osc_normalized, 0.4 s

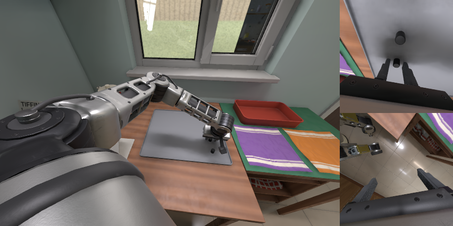R 330 -240 1074, 0 0 -100, 100 0 0, 110. L 523 171 823, 32 20 -93, -53 85 0, 33. Base. Head 45 40. Camera 100 60 1321, 54 54 -64, 71 -71 0

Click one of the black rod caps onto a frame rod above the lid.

[0.000, 0.000, 0.000, 0.000, 0.000, 0.000, -1.00, 0.000, 0.000, 0.000, -0.009, 0.009, 0.001, 0.99, 0.000, 0.000, 0.000, 0.000, 0.000]
